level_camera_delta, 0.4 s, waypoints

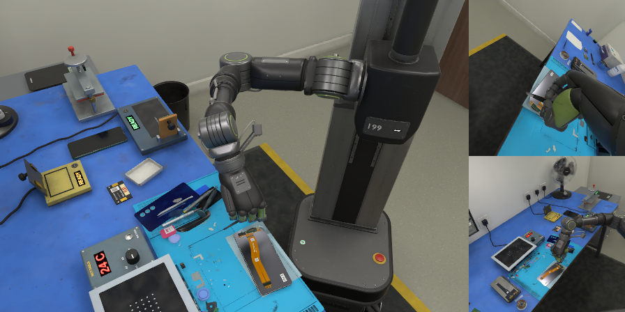R 34 675 523, 6 99 12, 42 8 -90, 0, tips 18 42 97, 23 56 95, 7 50 62, -12 48 56, -26 45 51. Camera 1502, -1 69 73, 100 1 0

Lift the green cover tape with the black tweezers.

R508499493507468508500t504513490i501489492m500500501r500500500l500500500
